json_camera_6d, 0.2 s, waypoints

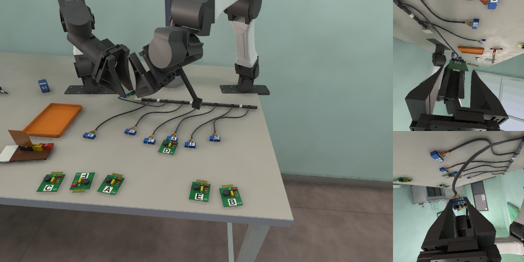R -201 -112 672, 75 66 8, 42 -56 71, 31. L -133 -111 632, -78 18 60, -43 55 -72, 62. Camera 463, 4 -78 -63
{"right": {"position": [-0.201, -0.112, 0.672], "rotation": [-0.515, 0.499, 0.697, 0.421, -0.560, 0.713], "gripper": 0.031}, "left": {"position": [-0.133, -0.111, 0.632], "rotation": [0.455, 0.817, 0.354, -0.428, 0.549, -0.718], "gripper": 0.062}}

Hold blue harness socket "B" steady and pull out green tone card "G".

{"right": {"position": [-0.201, -0.112, 0.672], "rotation": [-0.513, 0.494, 0.702, 0.431, -0.559, 0.708], "gripper": 0.021}, "left": {"position": [-0.154, -0.112, 0.646], "rotation": [0.455, 0.817, 0.354, -0.428, 0.549, -0.718], "gripper": 0.062}}
